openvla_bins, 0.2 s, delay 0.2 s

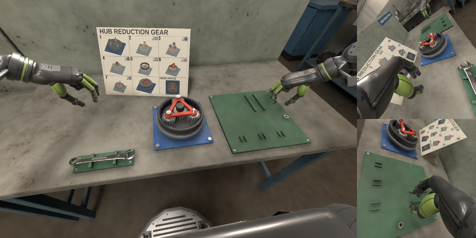R 403 -70 562, 0 65 76, -91 -32 27, 29, tips 15 25 124, 23 69 125, 6 69 125, -10 40 66, -21 39 60. L -291 -60 459, 16 57 81, -86 48 -17, 26, tips 15 -27 124, 23 -67 126, 6 -67 125, -10 -40 66, -21 -39 59. Base. Head -9 50. Camera 484, 0 -64 -77

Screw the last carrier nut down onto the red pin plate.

145 138 139 129 113 111 76 128 128 128 128 128 128 128 128 128 128 128 128 128 128 128 128 128 128 128 128 128 68 128 128 128 128 128 128 128 128 128 128 128 128 128 128 128 128 128 128 128 128
